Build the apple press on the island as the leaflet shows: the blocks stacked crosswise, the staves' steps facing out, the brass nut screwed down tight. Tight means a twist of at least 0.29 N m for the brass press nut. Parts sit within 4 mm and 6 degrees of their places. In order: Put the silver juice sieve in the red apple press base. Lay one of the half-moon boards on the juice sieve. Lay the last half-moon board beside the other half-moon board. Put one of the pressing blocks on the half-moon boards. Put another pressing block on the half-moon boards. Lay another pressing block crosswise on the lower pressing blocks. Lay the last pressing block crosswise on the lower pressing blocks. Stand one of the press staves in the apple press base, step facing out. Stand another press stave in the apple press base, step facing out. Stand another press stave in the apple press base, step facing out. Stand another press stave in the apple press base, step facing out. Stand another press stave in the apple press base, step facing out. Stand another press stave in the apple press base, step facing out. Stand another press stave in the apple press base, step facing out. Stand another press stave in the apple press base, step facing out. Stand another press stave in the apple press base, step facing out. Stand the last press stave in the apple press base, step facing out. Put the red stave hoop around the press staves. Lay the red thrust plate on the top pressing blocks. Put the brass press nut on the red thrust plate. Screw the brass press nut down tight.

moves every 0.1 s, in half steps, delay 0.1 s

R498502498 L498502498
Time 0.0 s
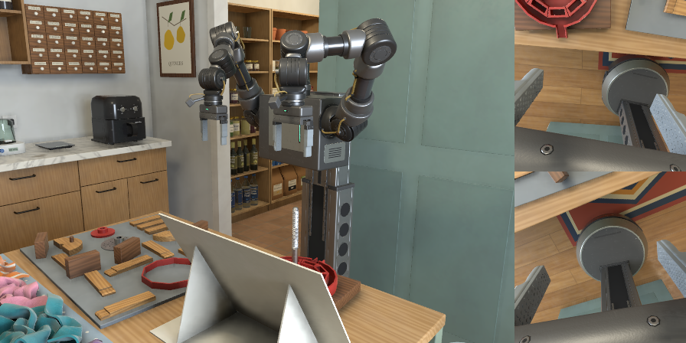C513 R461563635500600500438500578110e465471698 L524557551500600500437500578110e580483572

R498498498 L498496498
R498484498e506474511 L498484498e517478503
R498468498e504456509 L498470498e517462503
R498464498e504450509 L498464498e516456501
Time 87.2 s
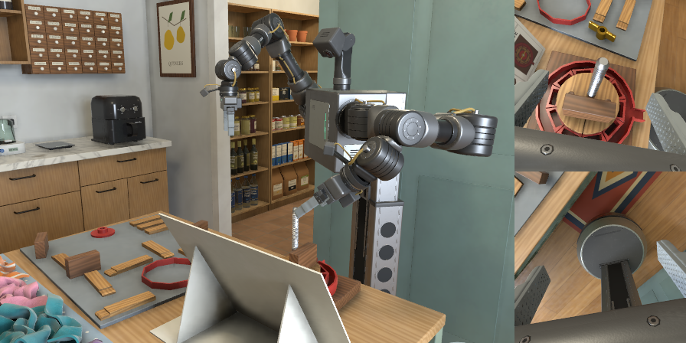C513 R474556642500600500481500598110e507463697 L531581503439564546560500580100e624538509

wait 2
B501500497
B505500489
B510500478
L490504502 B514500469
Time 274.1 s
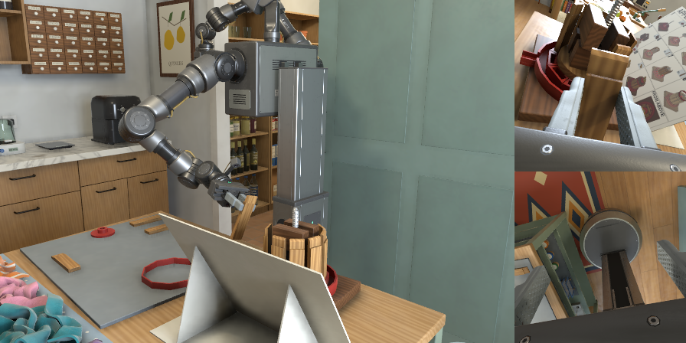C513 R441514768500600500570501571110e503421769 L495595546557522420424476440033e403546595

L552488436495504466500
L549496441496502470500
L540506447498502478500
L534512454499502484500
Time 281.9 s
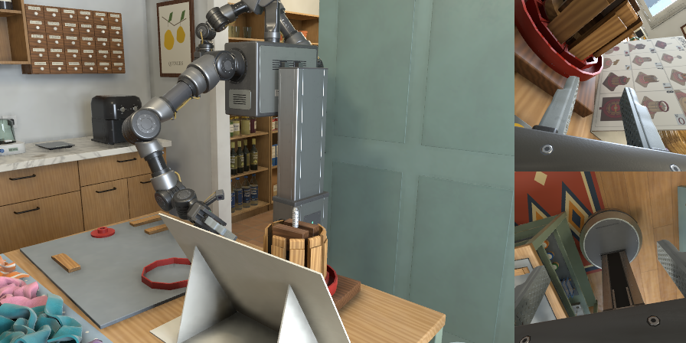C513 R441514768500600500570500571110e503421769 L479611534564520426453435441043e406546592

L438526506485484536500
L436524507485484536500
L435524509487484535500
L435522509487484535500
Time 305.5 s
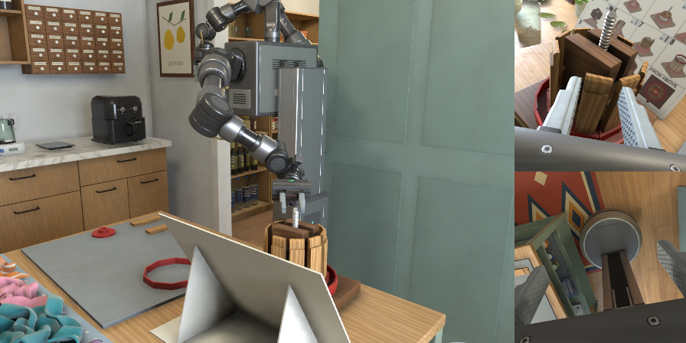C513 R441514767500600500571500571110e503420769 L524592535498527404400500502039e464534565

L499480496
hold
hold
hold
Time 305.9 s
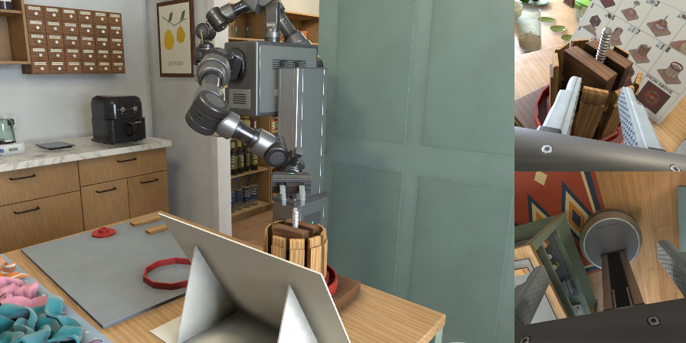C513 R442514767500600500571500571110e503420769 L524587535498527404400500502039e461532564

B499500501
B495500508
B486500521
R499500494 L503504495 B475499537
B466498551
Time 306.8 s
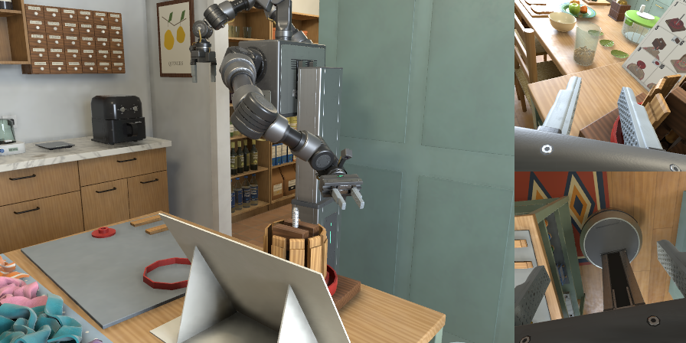C513 R442514738500600500555500583110e502420752 L569588526517527405402500482039e502532543

B454497569
B458497563
B465498551
R494502501 B473499537
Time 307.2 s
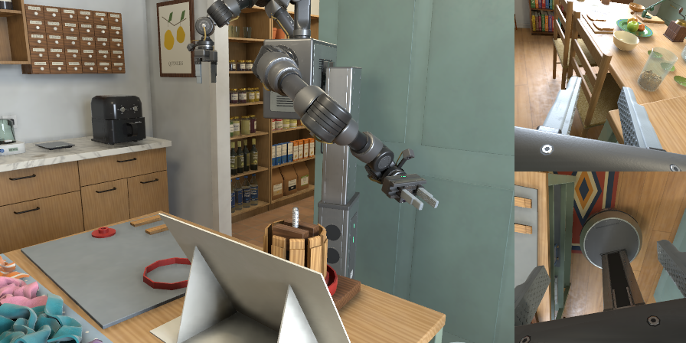C513 R449514708500600500537500593110e504421734 L617588528537527411407500462039e547533530

L491500504 B483499524
R486508519
R482512532 L484486522
hold
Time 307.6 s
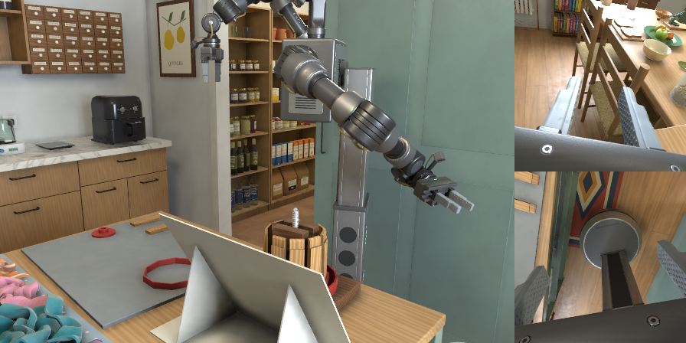C513 R455513694499600501529499596110e506421731 L636590528543528414411500455039e566533528

hold
hold
hold
hold
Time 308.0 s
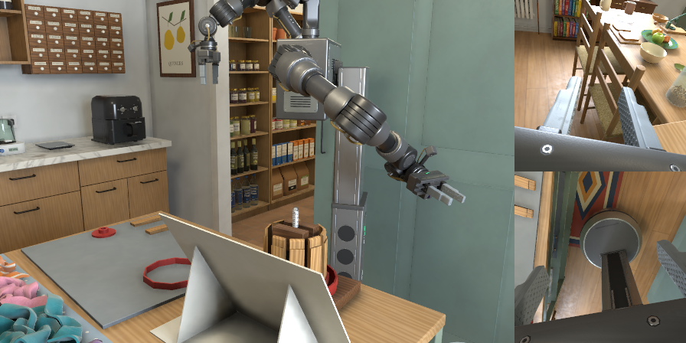C513 R451515701500600498530501596110e506421731 L633586533543526414411500455039e565533528

hold
hold
hold
hold
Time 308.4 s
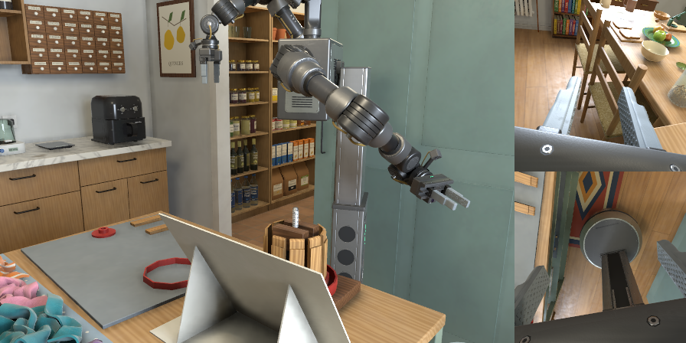C513 R453513696500600500529500596110e506420729 L635588529543527414411500455039e565533528

R492506522 L490496522500498500504
L485502526500498502500
L478520525505494505500
L472538524510492508500
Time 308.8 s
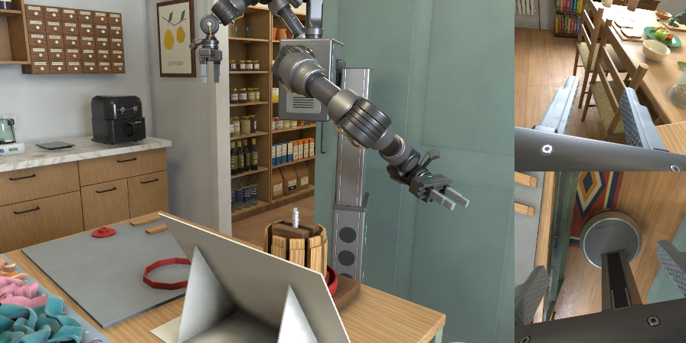C513 R453514699500600499530501596110e506421731 L633588532544528415411499454043e564534528

L463554528513488514500
L452566536516486517500
L440574547518484519500
L430574559520482520500
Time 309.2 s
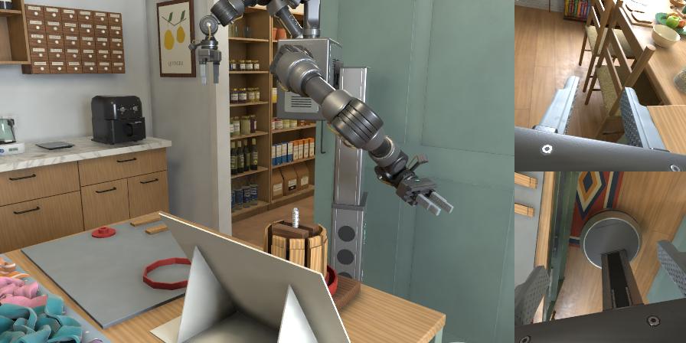C513 R453514698500600499530501596110e506420729 L625598540548539421416495446043e561537527

L419572565521482522500
L410566571521482524500
L402558573519482525500e460532502
L398550572517484523500
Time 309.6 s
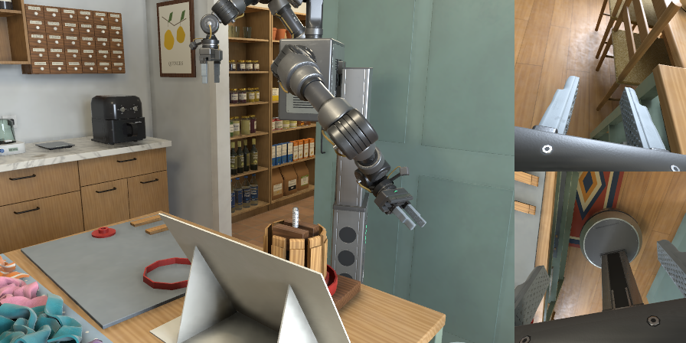C513 R454513695499600500529500596110e506420731 L612611550549556433423492437043e557541528

L393546564517486523500
L389546557515486525500
L387544547516486527500
L387540539516486527500
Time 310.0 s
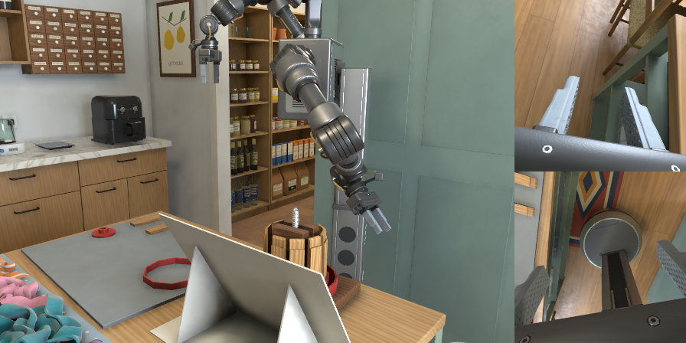C513 R453514699500600499530501596110e506421731 L592619564545570445432487428043e549545528

L382534534515488525500
L378530535513488526500
L376522535511486526500e455518501
L374516533510486529500e453516499
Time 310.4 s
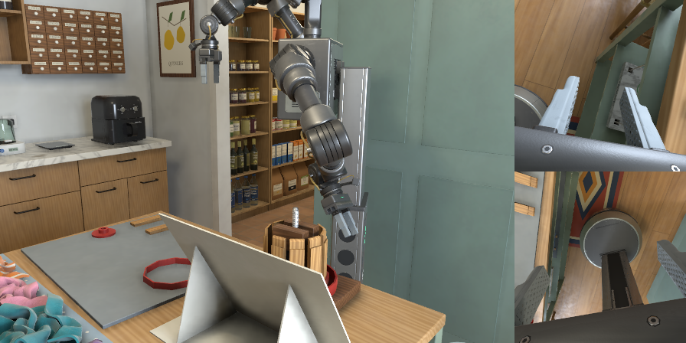C513 R453514697500600500529500596110e506420730 L570626572536582456441483421043e543547527

L372512534509488527500e457512498
L368508535507488527500
L370506532507486527500
L367506527506486527500
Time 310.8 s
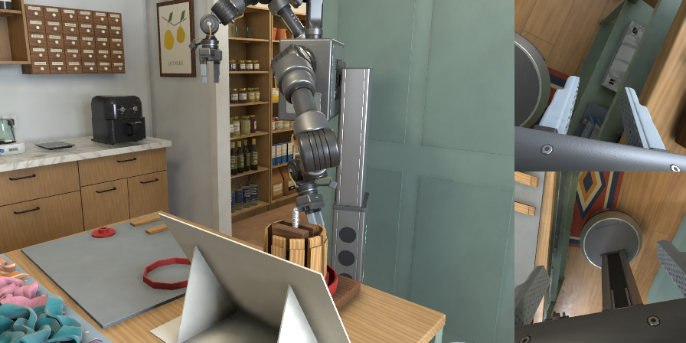C513 R453514697500600500529500596110e506421731 L546628578524590464452479415043e536551528

L371506520506486527500
L371506516506484527500
L370506514507484527500
L370508512506484527500
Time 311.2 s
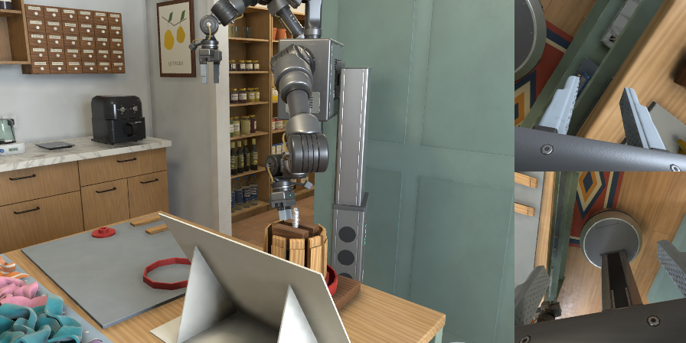C513 R453514698500600499529501596110e506421731 L521628584510595469466474409043e530554530

L370506512504482528500
L368504512504482528500
L367502517506480529500
L367502517506480529500
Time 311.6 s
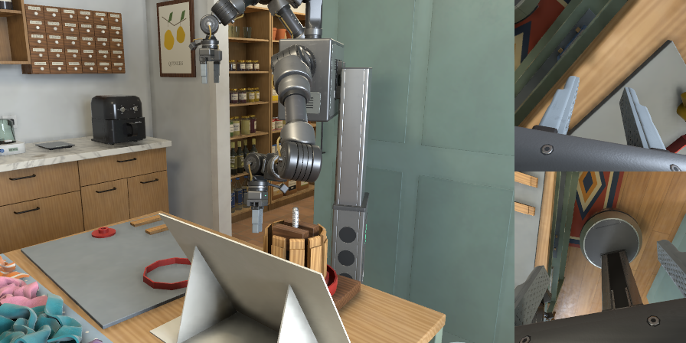C513 R453513697500600500529500596110e506421731 L496628586496596473482473405043e525561534

L367498519504478530500
L369498518504476528500
L371496516506476527500e450520526
L373496517506474529500e448516527
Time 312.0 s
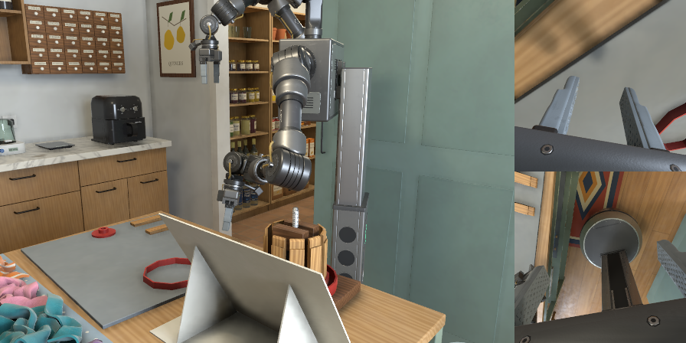C513 R453514698500600500530500596110e506421731 L471627590481595474502474403043e518568542

L375494519506474529500e442512526
L378494521508472529500e436510529
L378494524508472529500
L384496530506472529500
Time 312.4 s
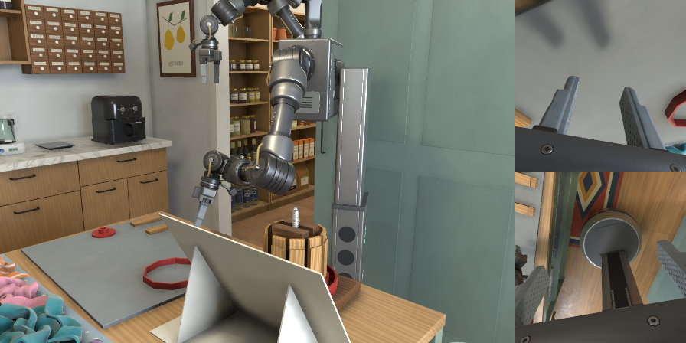C513 R453514698500600500529501596110e506421730 L446625595468591473524481405043e507573550

L389498537506470527500
L393500546506470527500
L403502556504470528500
L409504565500472529500
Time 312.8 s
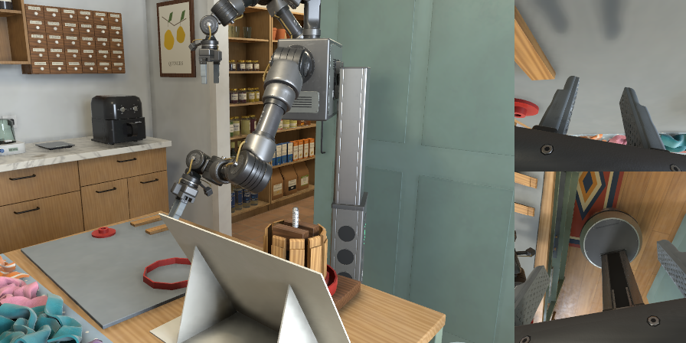C513 R453514698500600499530501596110e506420729 L425624603457585468546490412043e491573558

L423506573496474529500
L435508582491478528500
L449508592486482529500
L461506600483486528500
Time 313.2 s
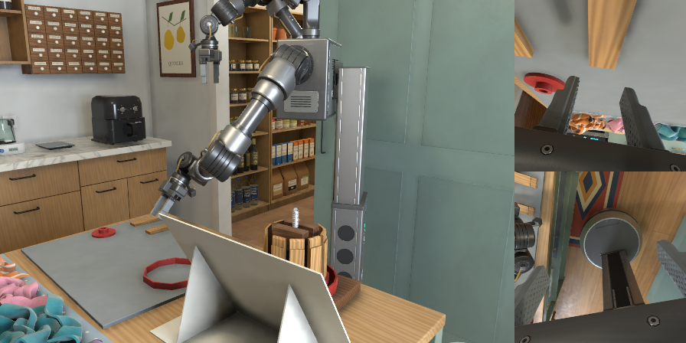C513 R453514697500600500529501596110e506420728 L409625618448574457562498422043e468568572

L475504599480490524500
L484502591482492522500
L494502573483496518500
L497502556487498515500
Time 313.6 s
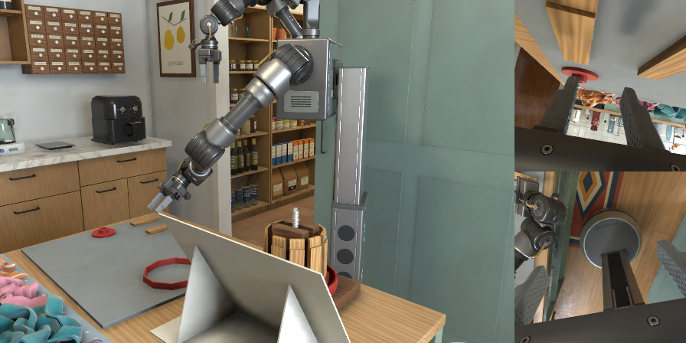C513 R453514698500600500529500596110e506420728 L403625637440557444568500427043e456564598

L501504535490500510500
L500502520
hold
L499502504500500500500
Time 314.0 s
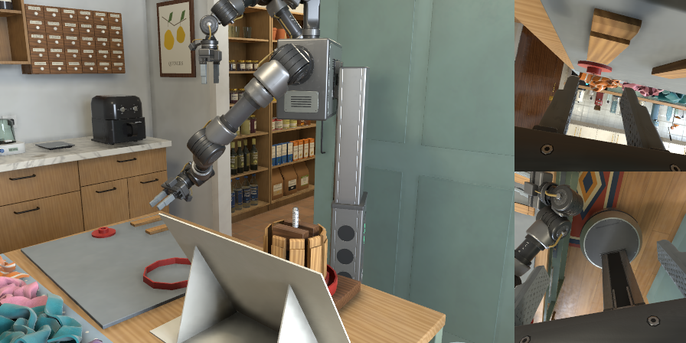C513 R453514697500600500529500596110e506420728 L403625645436547439569500428043e456564612

L500504500
hold
hold
hold
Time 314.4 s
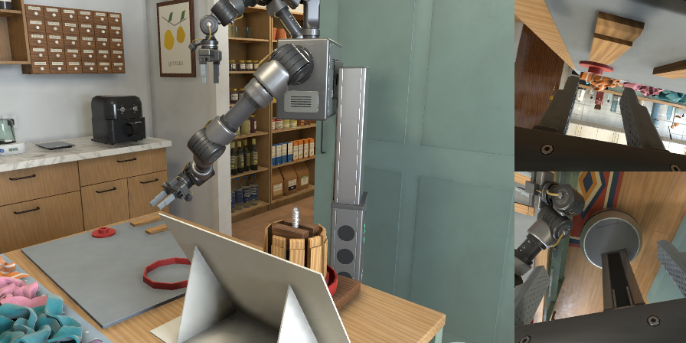C513 R453514697500600500529500596110e506420728 L403625646436547439569500428043e456564612

L497506496
L495512495
L493520493
L492524489
L487530486
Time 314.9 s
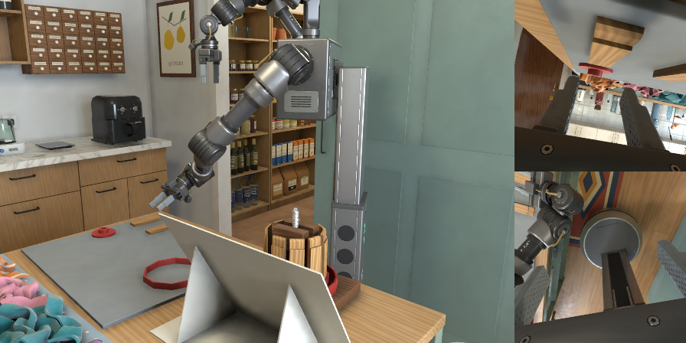C513 R453514697500600500529500596110e506420728 L402627645436547439569500428043e457565612

L485532485e518514531
L485534485500502500500
L487530486
L490524490
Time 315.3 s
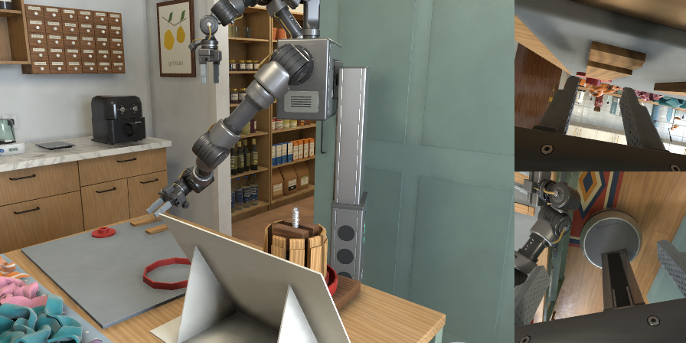C513 R453514697500600500529500596110e506420728 L400632643436547439569500428043e460568614

L492520491
L495512493
L495508495
hold
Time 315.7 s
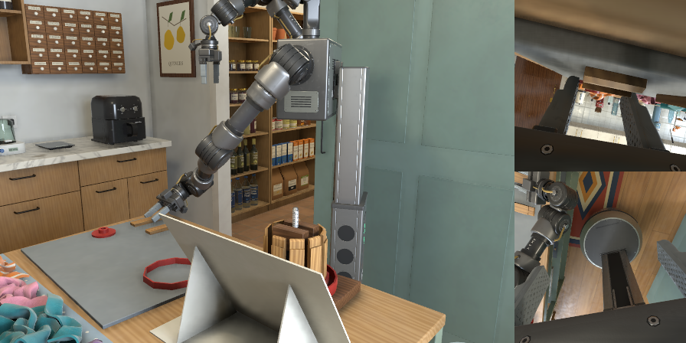C513 R453514697500600500529500596110e506420728 L398636641436547439569500427043e462569616

L498504498500500500460
L500502498500500500460
L500502498500500500460
hold
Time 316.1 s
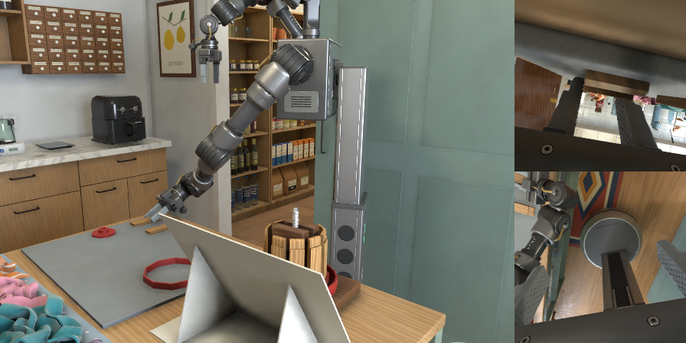C513 R453514697500600500529500596110e506420728 L398636641436547439569500427033e462570616

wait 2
L500498498
L500494498
L499486496
L499478494
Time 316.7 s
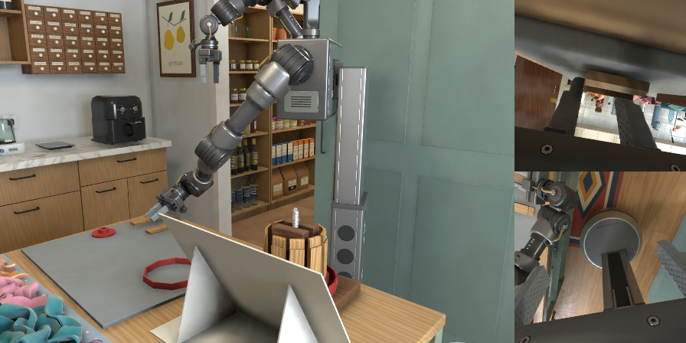C513 R453514697500600500529500596110e506420728 L398635641436547439568500427033e461569614

L500472482500504498500
L504472469502508498500
L506474448501512496500
L511476433501514494500
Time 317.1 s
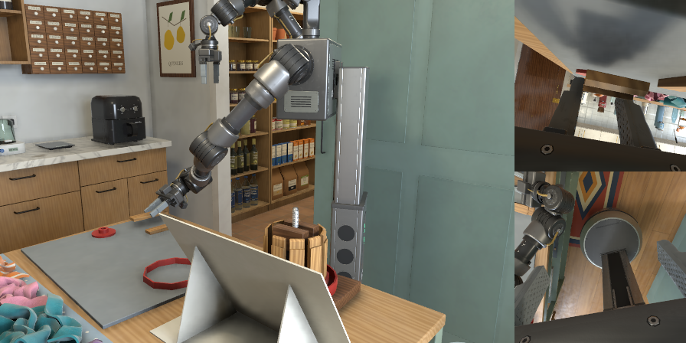C513 R453514698500600499529501596110e506420728 L398630638434548441566500425033e457566607

L518480415500520492500
L523486403502524489500
L530492394504528487500
L538492392505530485500
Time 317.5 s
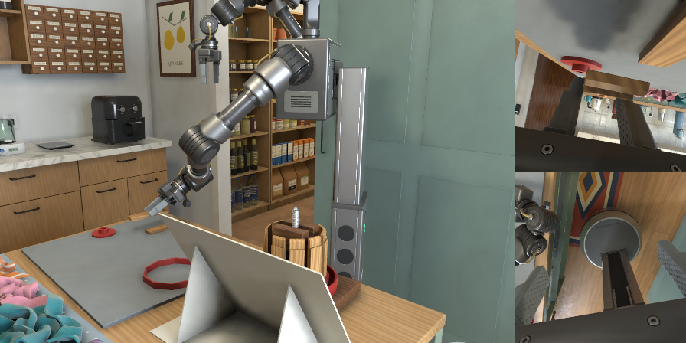C513 R453514697500600499529501596110e506420728 L402625624430552451556497417033e453558585

L546494395505530483500
L553494400506530480500
L558496405508530478500
R498502498 L565498409509528476500
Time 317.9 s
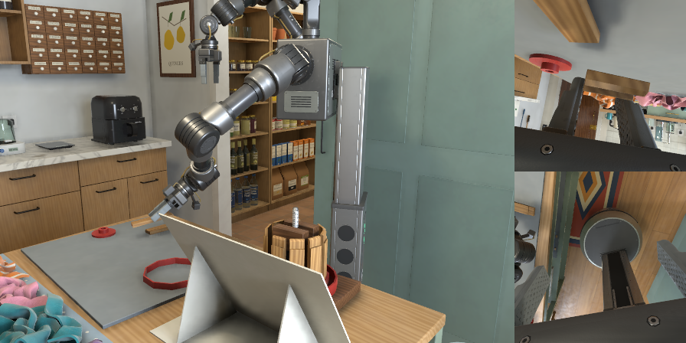C513 R453514697500600500529500596110e506420728 L411623604428561467538495408033e457546558

L575498416511526473500
L580496419513524471500
L582492420514520467500
L586492419513516465500
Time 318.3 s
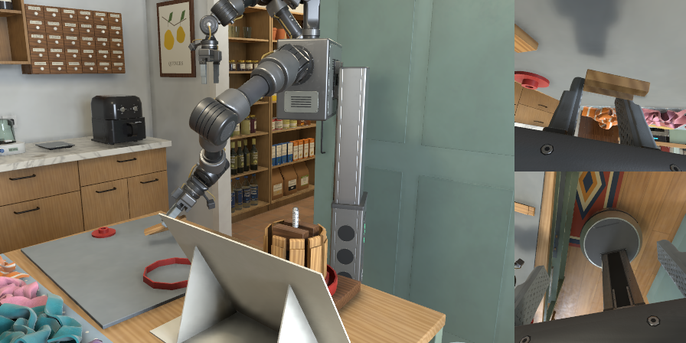C513 R453514697500600500529500596110e506420728 L426621587435575484520497402033e472533534

L592492418513512463500
L592490422513508463500
L591484423513506463500
L585480426511502463500
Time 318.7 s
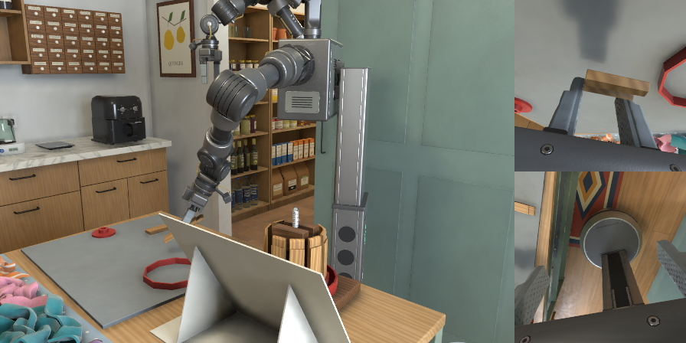C513 R453513696500600500529500596110e506421730 L446618569456590498510503401033e487511519

L581474427511500463500
L577470427509498464500
L578472419509496465500
L576476409509496465500
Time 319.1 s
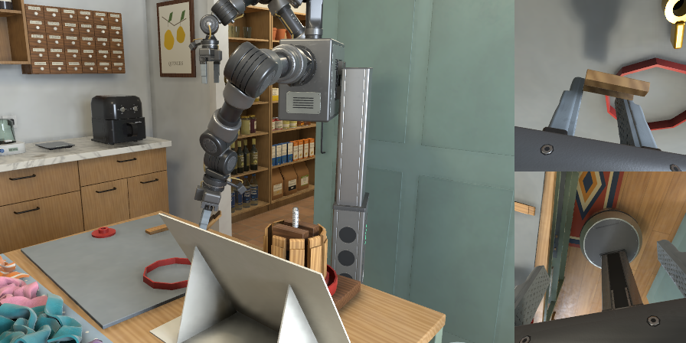C513 R453514697500600500530500596110e506421731 L461613556475597505511508401033e495499515

L572482402508494468500
L569486396508494468500
L567490395507494466500
L560490394505494466500
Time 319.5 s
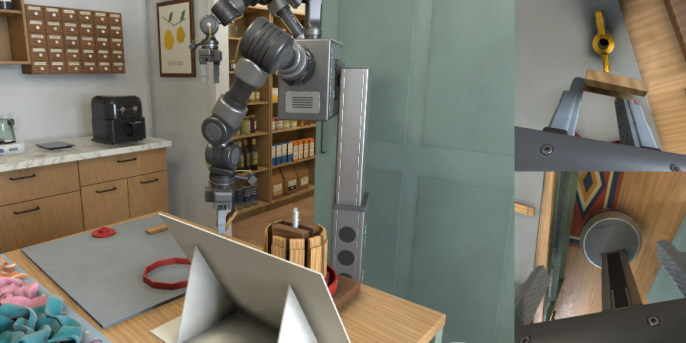C513 R453514698500600499529501596110e506421731 L476609538497599510517510402033e504487513

L553486398503492465500
L547480401501492465500
L541476410499494465500
L538476415499496465500
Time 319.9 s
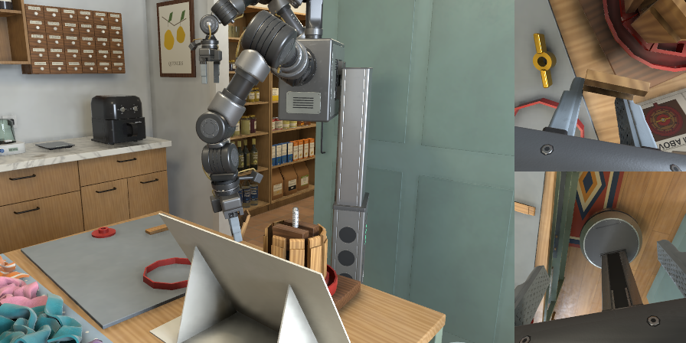C513 R453514697500600500529500596110e506421731 L488605517519597514524509403033e504484514

L533482430498496468500
L532490445498496472500
L530498465498498478500
L527504480499498486500
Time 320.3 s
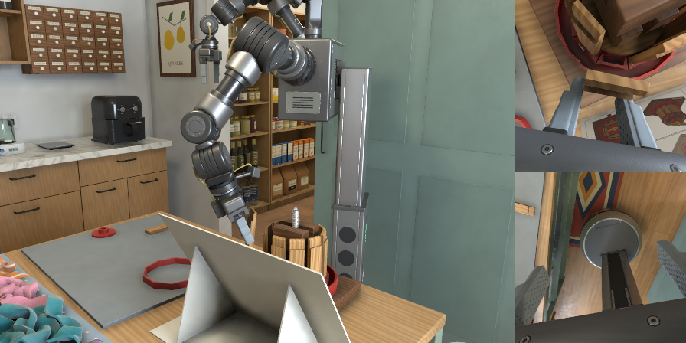C513 R453514697500600500529500596110e506421731 L495601503538591514528503404033e499488514

L524510495498500492500
L521516502
L513516505
L509512502500500498500
